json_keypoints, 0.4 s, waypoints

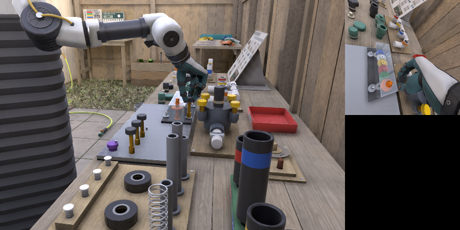R 498 -428 94, 0 1 -100, 94 35 0, 17, tips 10 28 124, 24 58 125, 6 62 125, -9 40 61, -21 40 55. Base. Camera 127 -1180 326, 37 87 -33, 92 -39 0
{"arm": {"points": [498.4, -428.5, 213.9, 481.0, -434.2, 93.9, 515.5, -421.5, 93.9], "thumb": [10.4, 28.4, 123.6], "index": [24.3, 58.1, 124.8], "middle": [6.0, 62.3, 125.4], "ring": [-9.5, 39.8, 60.7], "little": [-20.9, 39.6, 54.7]}, "base": [0.0, 0.0, 0.000]}

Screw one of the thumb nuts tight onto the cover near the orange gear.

{"arm": {"points": [498.0, -427.3, 214.1, 487.9, -424.9, 94.1, 507.8, -430.1, 94.1], "thumb": [20.6, 56.6, 112.9], "index": [21.3, 44.6, 119.3], "middle": [5.0, 44.6, 116.7], "ring": [-10.4, 40.7, 57.3], "little": [-21.0, 40.6, 52.0]}, "base": [0.1, -0.2, -0.001]}
